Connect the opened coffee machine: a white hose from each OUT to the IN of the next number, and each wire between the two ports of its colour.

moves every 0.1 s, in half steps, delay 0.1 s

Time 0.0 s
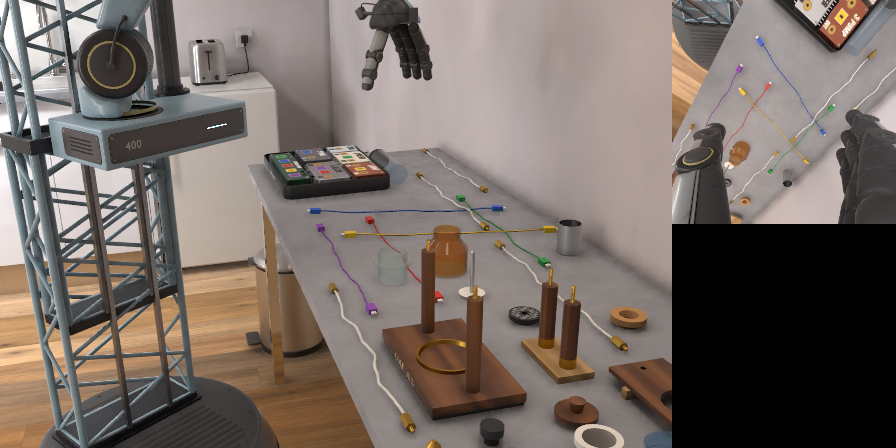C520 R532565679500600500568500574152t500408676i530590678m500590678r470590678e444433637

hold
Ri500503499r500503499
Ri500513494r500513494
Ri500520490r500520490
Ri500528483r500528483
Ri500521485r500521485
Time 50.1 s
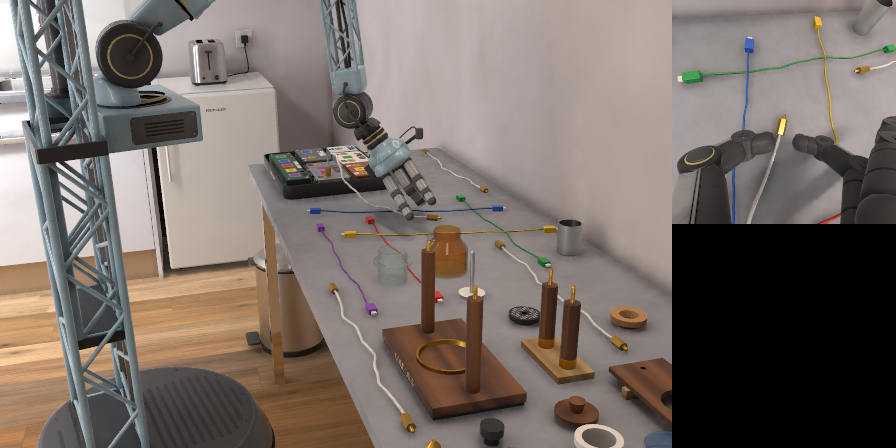C520 R548640673559579483488488402020t500477658i530623658m500520660r470625657e484472687

hold
hold
hold
R500504500
R500508500
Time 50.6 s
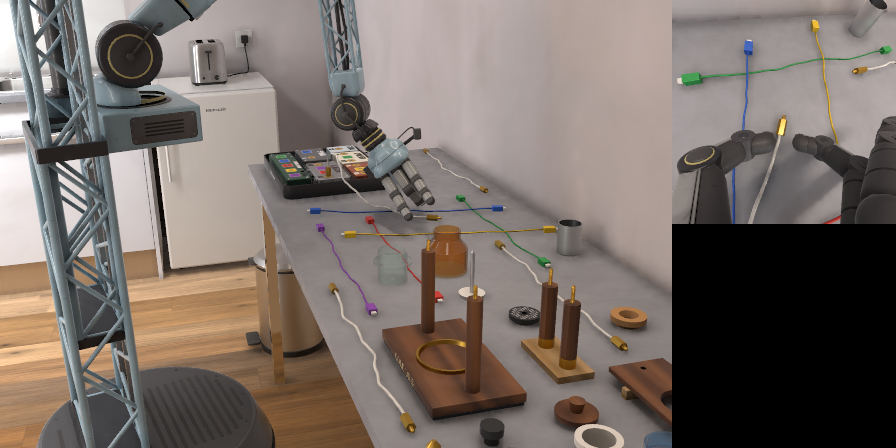C520 R548640673560578482487488402020t500477658i530623658m500520660r470625657e485472687

R501510503
R501510503
R499510502
R500510500
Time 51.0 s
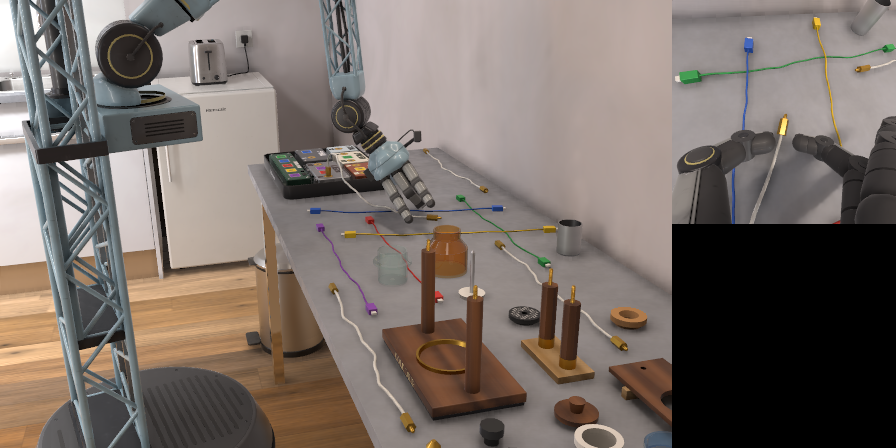C520 R548642674560578482487488402020t500477658i530623658m500520660r470625657e486474688

R500510500
R499512502
R497512501
R499510502
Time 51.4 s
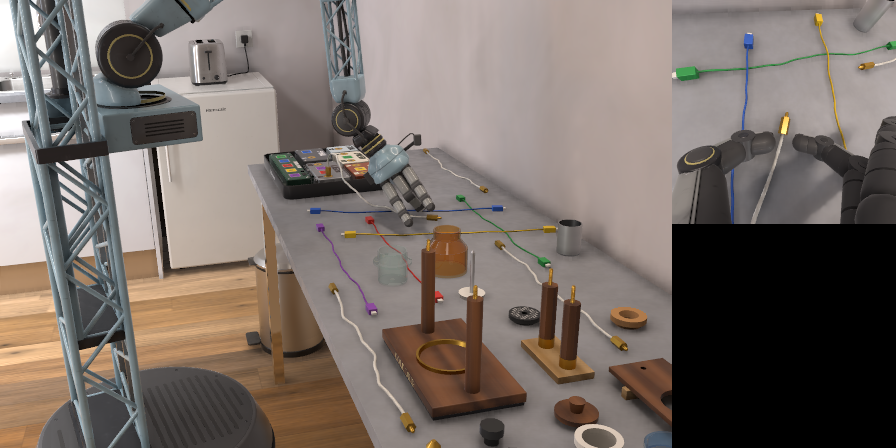C520 R548644674560578482487488402020t500477658i530623658m500520660r470625657e487476688

R500508500
R500508500
R500510500
R500510500
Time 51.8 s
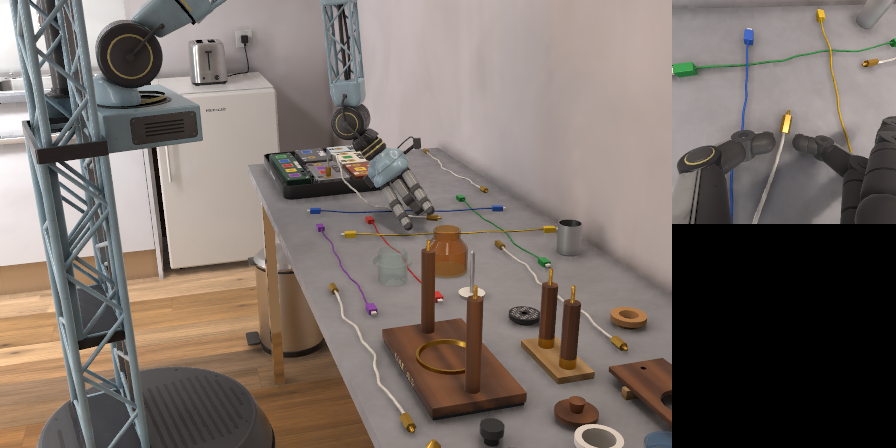C520 R548646674560578482487488402020t500477658i530623658m500520660r470625657e488478688

R500510500
R501508498
R501506498
R500506500
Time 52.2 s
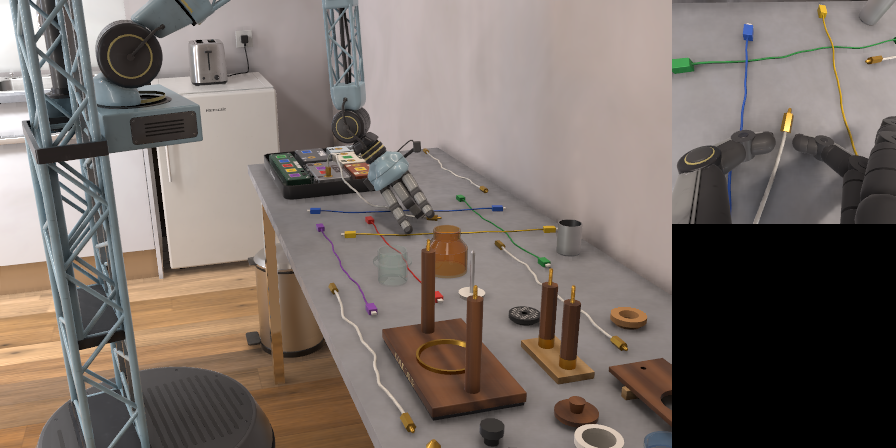C520 R548648674560578482487488402020t500477658i530623658m500520660r470625657e490480688

R500506500
R500506500
R500506500
R500508500
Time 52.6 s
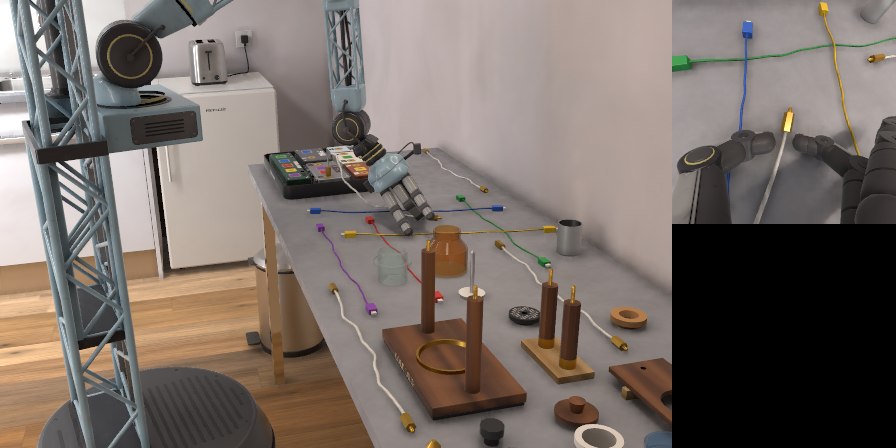C520 R548649674560578482487488402019t500478657i530623658m500520660r470625657e490481688

R500500500
Rt500499502
hold
Rt500499501
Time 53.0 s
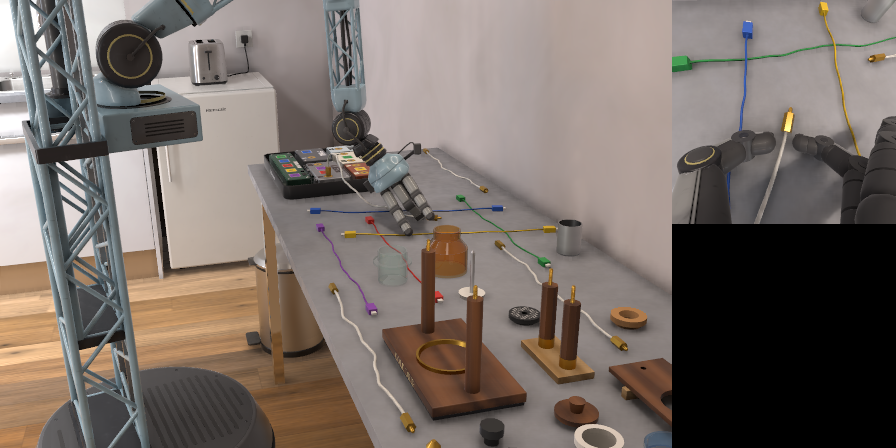C520 R548649674560578483487488402019t500478657i530623658m500520660r470625657e490481688

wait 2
Rt500501501m500498500
Rt500505501m500495500
R498502499t500505500m500495500
R499502497m500495500
Rt500504500m500495500
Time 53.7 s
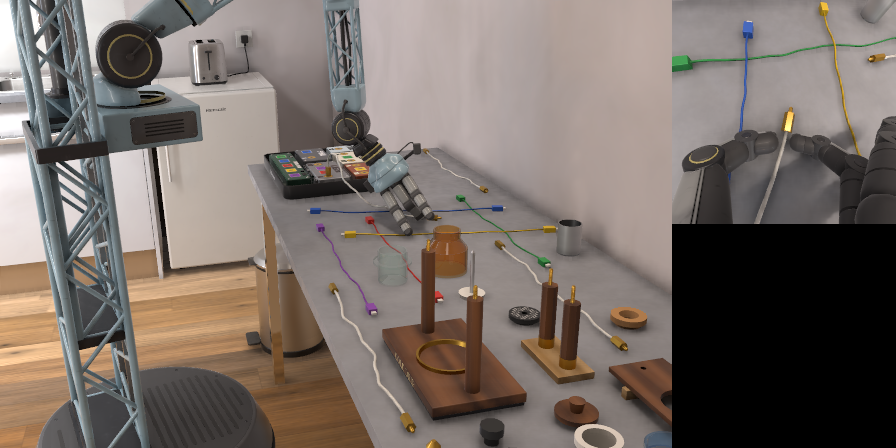C520 R548649674560578482487488402011t500482658i530623658m500516660r470625657e490481688

Rm500495500
Rt500503500m500495500
Rt500504500m500495500
Rt500504500m500495500
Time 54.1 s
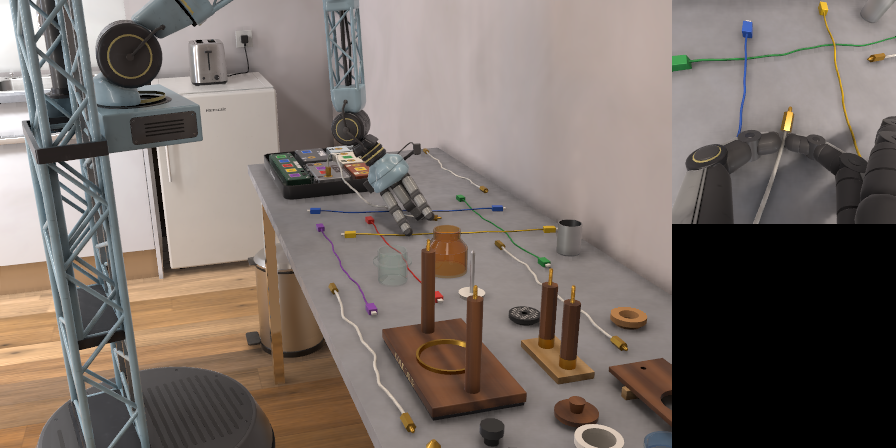C520 R548650674560578482487488402002t500485658i530623658m500510660r470625657e490481688

Rt500504500
Rt500504500m500495500
Rt500505500m500495499
Rm500498499
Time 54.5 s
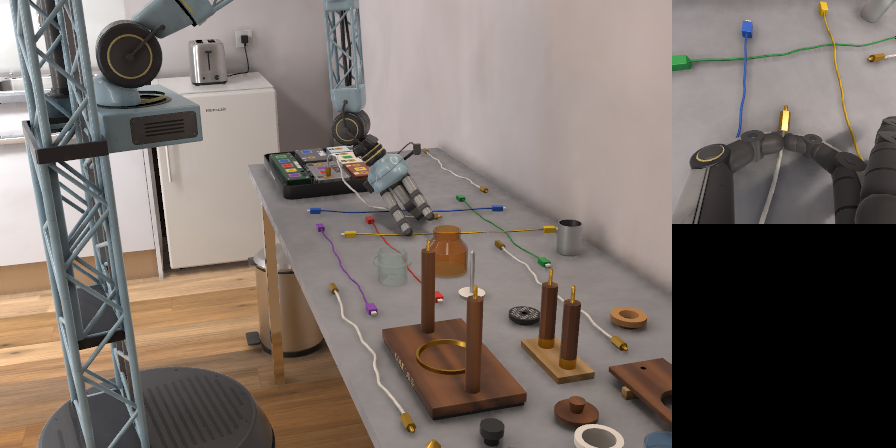C520 R548650674560578482487488402000t500488659i530623658m500507662r470625657e490481688

Rt500503498i500501499m500494497r500499501
Rt500505496i500498502m500489494r500496503
Rt500508494i500494505m500485490r500492507
R500500500i500491507m500485491r500492506
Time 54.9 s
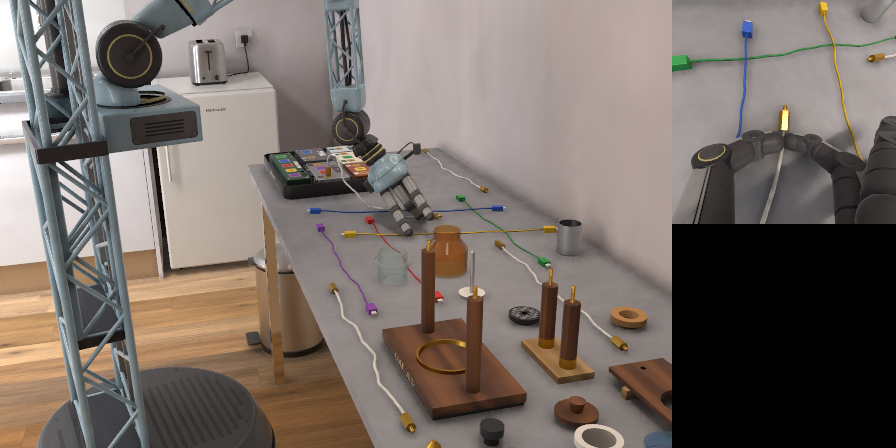C520 R548649674560578482487488402000t500488659i530622660m500508662r470622659e490481688

R500494500i500491507r500492506
R500486500i500494504r500492506
R502476501i500497502r500492506
R500468500t500506496m500489493r500492505
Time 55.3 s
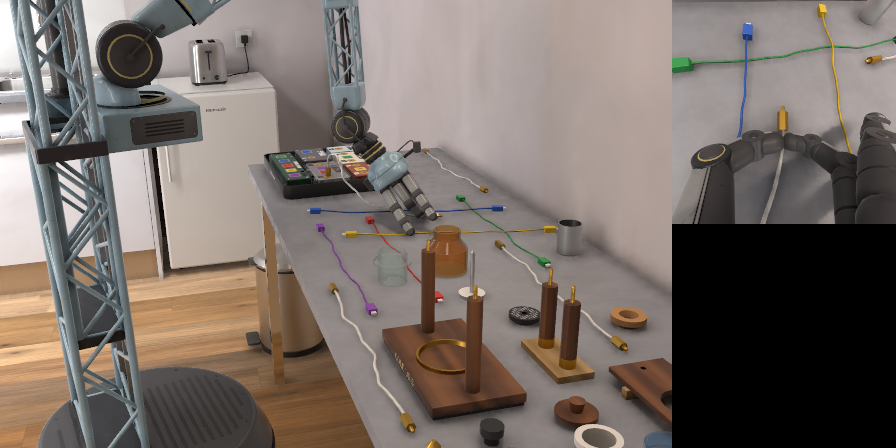C520 R548648674560578482487487402000t500488659i530608670m500507662r470613666e489480688

R500460500t500504497m500492495r500492505
R500456500r500492505
R500462500r500493504
R500472500i500504498
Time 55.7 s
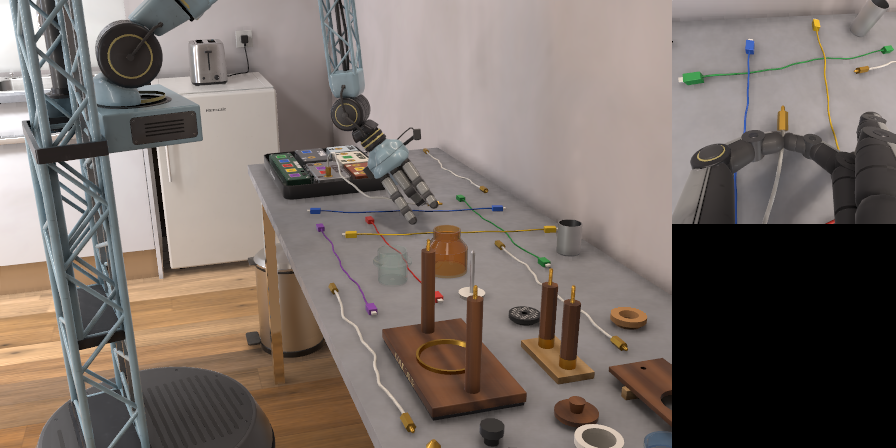C520 R548639674560578482487488402000t500488659i530606672m500507662r470604672e485473687

hold
Rr500498501
R499500502i500499500r500498501
Ri500497502
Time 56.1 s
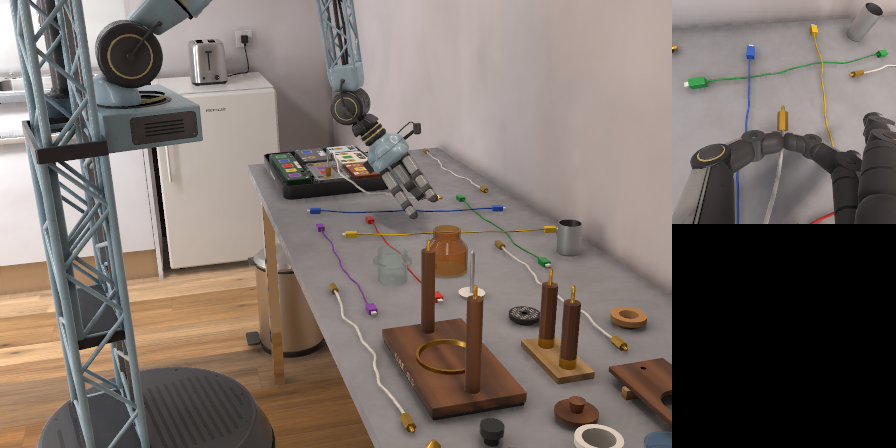C520 R548637674560578482487488402000t500488659i530609670m500507662r470600674e483470687

Ri500496502
Ri500496502r500499500
hold
R498492504500494500500i500497502r500499500
R495482511499488502500i500496502
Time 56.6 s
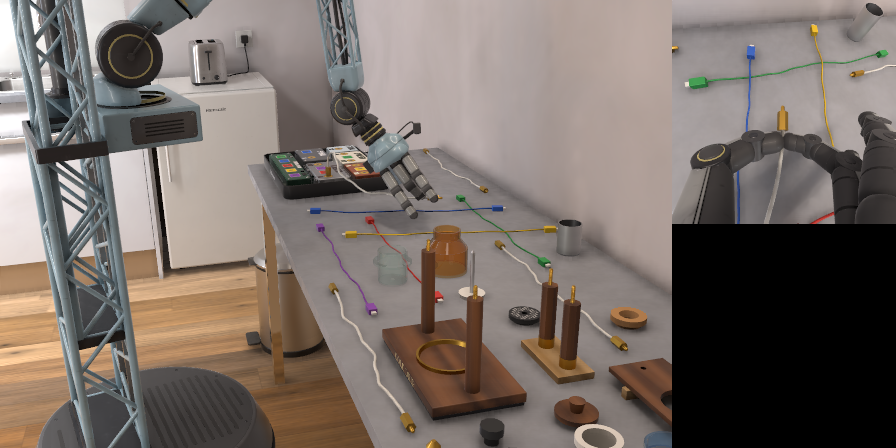C520 R548637674560578482487488402000t500488659i530603672m500507662r470598675e483470687

R488468521499480506500
R482456529497472510500i500499500
R479440539497462512500t500505497i500498501m500491495
R476426546494454513500t500506496i500497501m500490494r500499501
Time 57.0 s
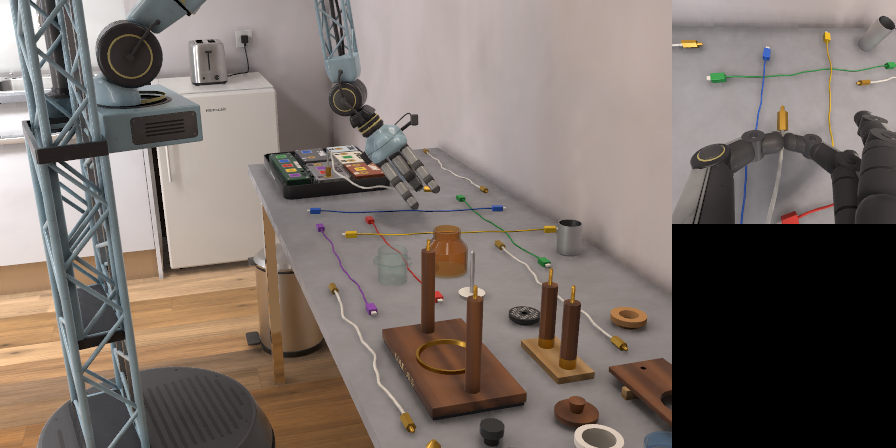C520 R545631678559580489501486401000t500488659i530599674m500507662r470597675e478463684

R471414557493446514500i500496502m500489493r500498501
R466406566490438515500t500507495i500497501m500488492
R463410569489434515500t500508495m500487492
R463422569486432515500m500486491r500499500
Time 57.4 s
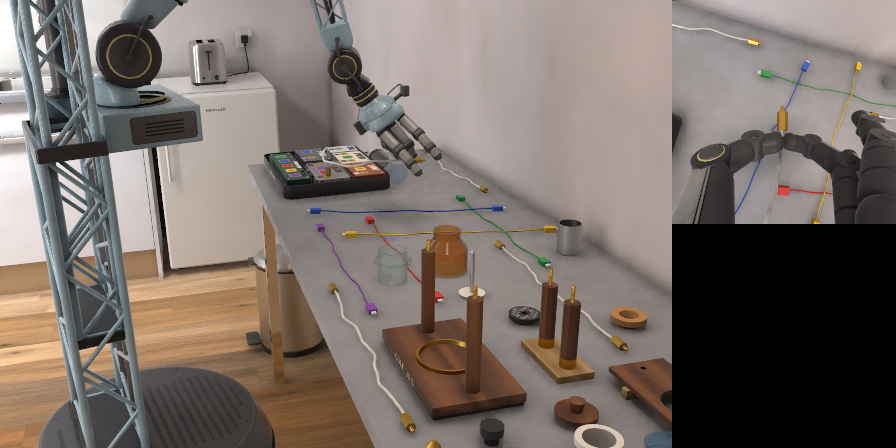C520 R540615690552585506538483409000t500488659i530596676m500507662r470596676e463447678

R464440571484430515500i500499500
R465458574481428511500
R462478575480428508500
R460490583480428506500
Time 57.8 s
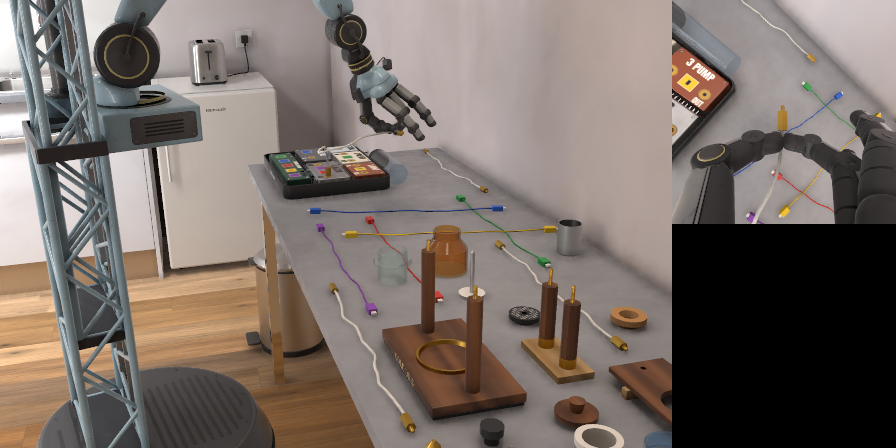C520 R532602705538591517578478441000t500488659i530594676m500507662r470595676e452438671

R459498587481428502500
R458502588480428499500
R463506578480440499500e505508527
R470508563479456497500e498508546
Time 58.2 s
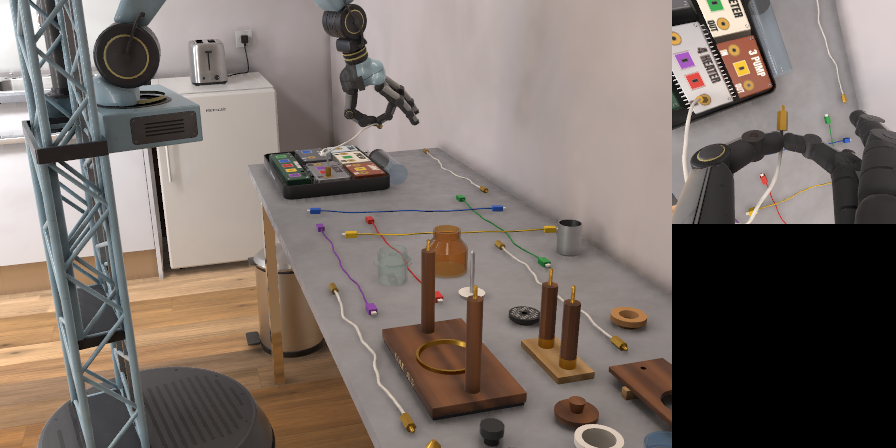C520 R523601722527594520596474490000t500488659i530594676m500507662r470595676e452439673

R476512551478468496500e492506558
R480514537478478496500e488508567
R486516524479492497500t500507495m500487492e483508572
R493514514480502495500t500505496m500491494r500499501e482510571
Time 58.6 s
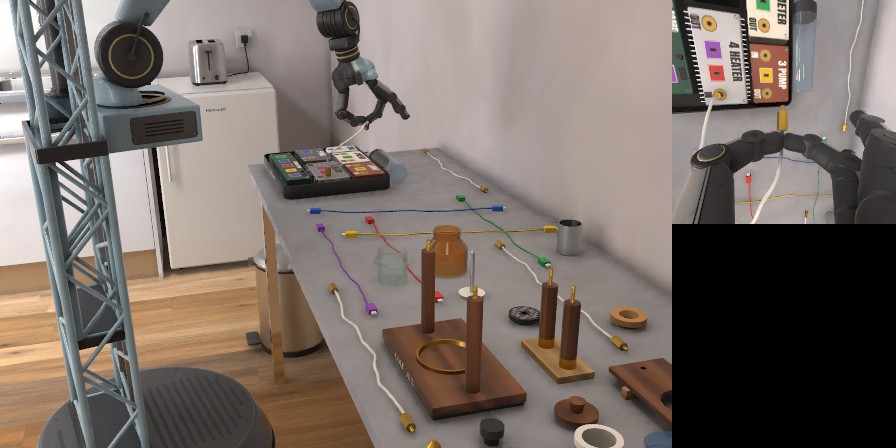C520 R518603732525596512594473519000t500488659i530594676m500507662r470595676e451440684

R495514511480504495500t500504497m500492495e482512569
R496518509480504495500t500505497m500491495e485516564
R496518509478504494500t500506496m500490494e489518559
R495518511477506493500t500505497m500492495r500501500e493524561
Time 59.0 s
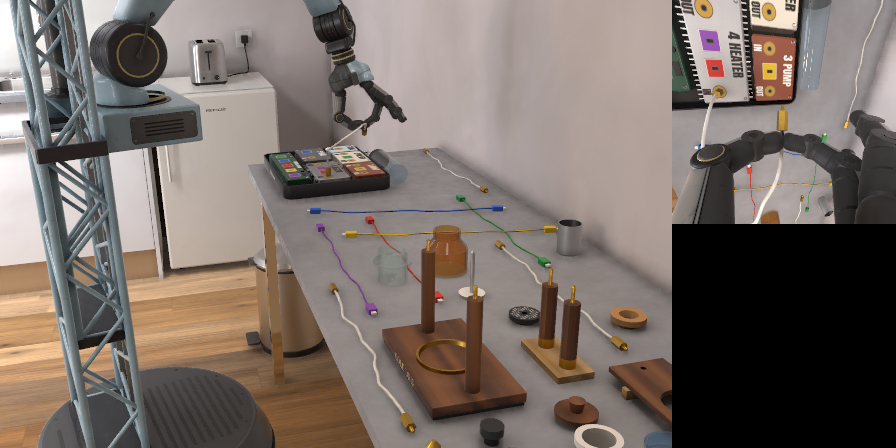C520 R516607735528596498594473522000t500488659i530594676m500507662r470594677e448443697

R492530516464510492500i500501500m500491495e503542581
R491544520452514488500t500506496m500490494e514568606
R491550524445514485500t500507496m500489493e512588623
R490548522447514486500t500508495i500499500m500487492
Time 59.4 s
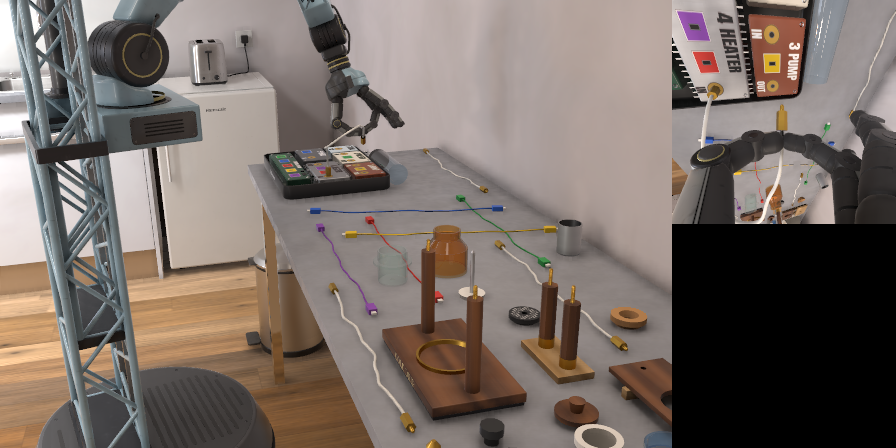C520 R515612737532591474594474522000t500488659i530595676m500507662r470595677e449451713

R490540517452514488500t500509495m500486491
R491532514462510491500e489582597
R495524511475506492500
R496514505485504495500t500507495m500487492
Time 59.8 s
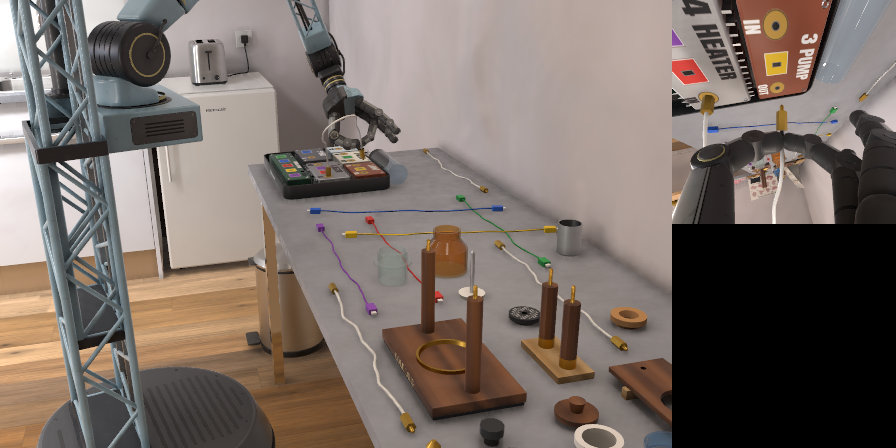C520 R514620740535575443594473522000t500488659i530594676m500507662r470595677e449469735

R497508501492502498500t500505497i500500501m500491495
Ri500501500m500492495r500500499
R500500500498500499500i500502500r500501499
Ri500502499r500502499
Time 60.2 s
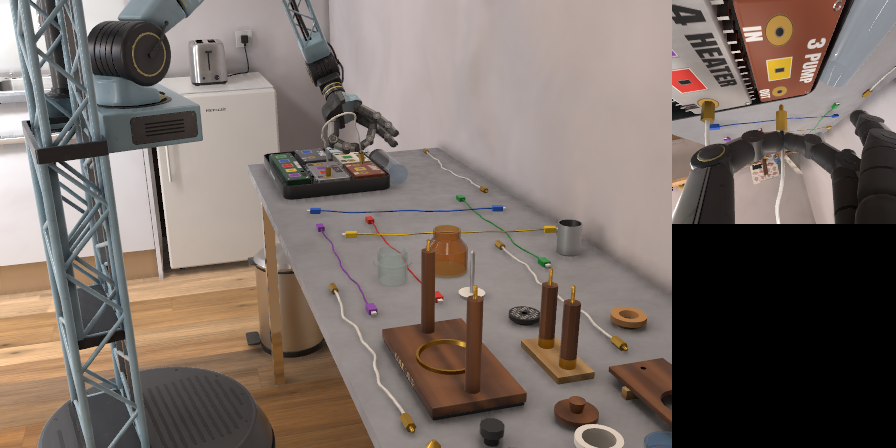C520 R513622740535570437594473523000t500488659i530595676m500507662r470595677e448475740

Rr500502499
Ri500501499
hold
hold
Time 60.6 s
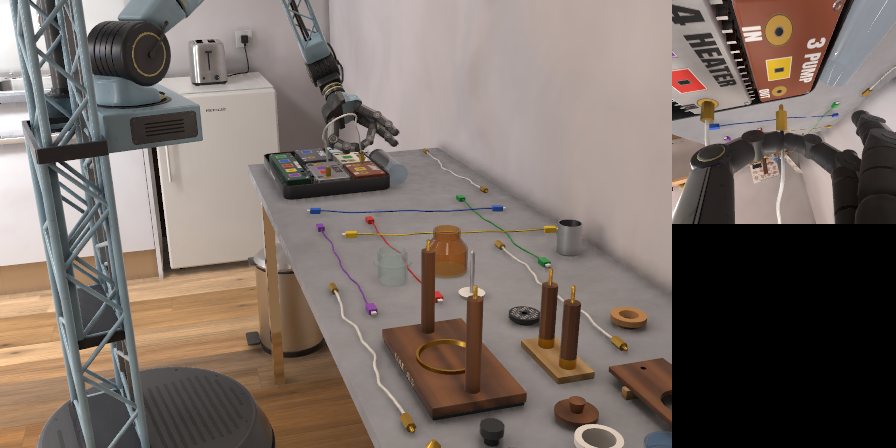C520 R514622740535569437593473523000t500488659i530597675m500507662r470597675e448475741

Rr500501500
hold
R499508502
R499522506
R500530504
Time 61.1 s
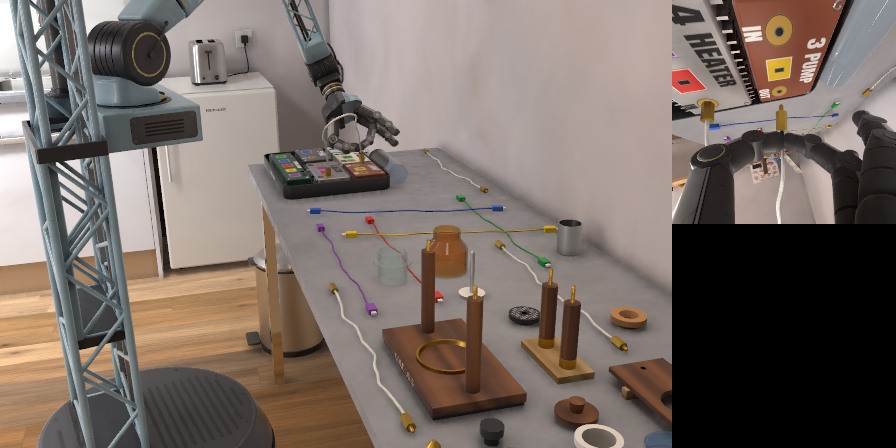C520 R514623741535569437593473523000t500488659i530597675m500507662r470598675e448475741

R503524499
R503514493
R504508491
R503506493
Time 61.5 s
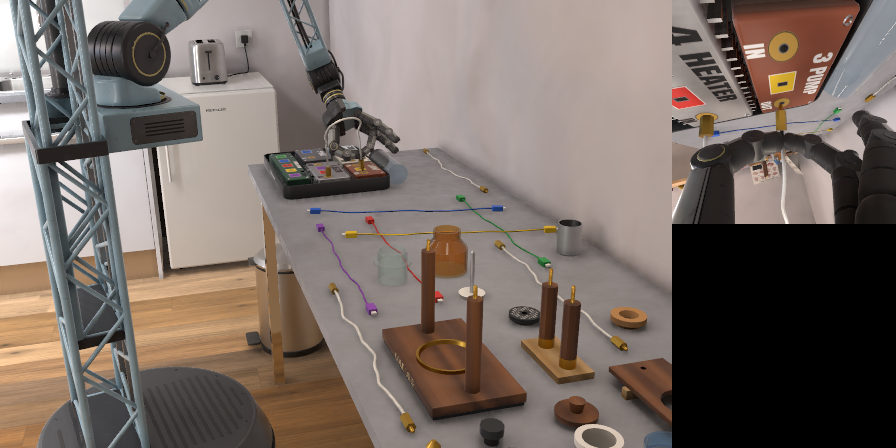C520 R514628741535569437594473523000t500488659i530597675m500507662r470598675e449479743

R502506496
hold
R502502501
R501500503502500501500
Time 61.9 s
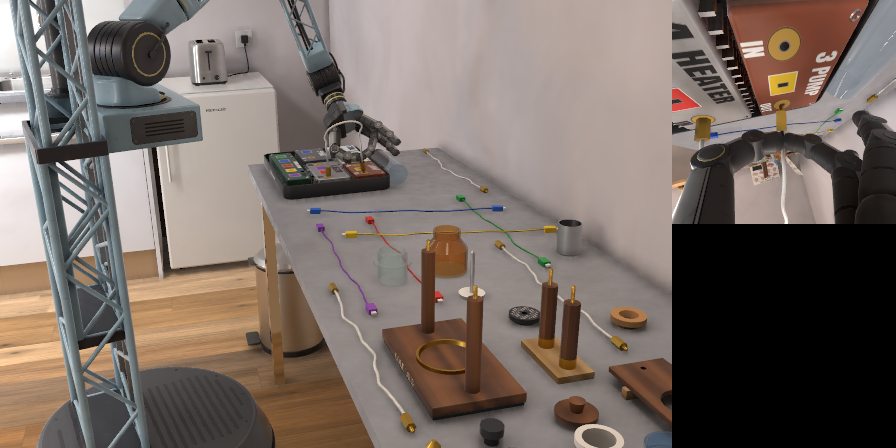C520 R514629740535569437594473523000t500488659i530597675m500507662r470598675e450480743

R501500503505498503500
R503498504511496505500
R505498504516496508500
R506498505520496509500m500491495
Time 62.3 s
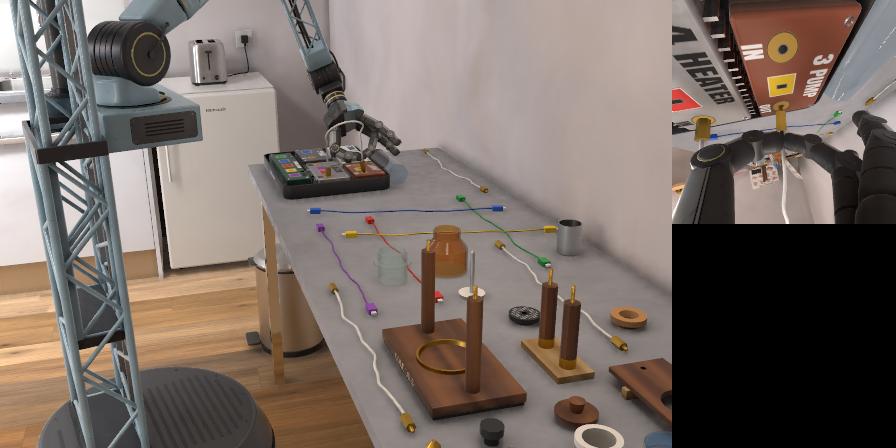C520 R515629740535572440594473523000t500488659i530597675m500507662r470598675e450478741

R505498507522494510500t500506496i500499501m500490494r500498500
R505498509521494512500i500498501m500489493
R505500507521494512500t500507495m500488492r500498501
R506500505516496508500t500508495m500487492
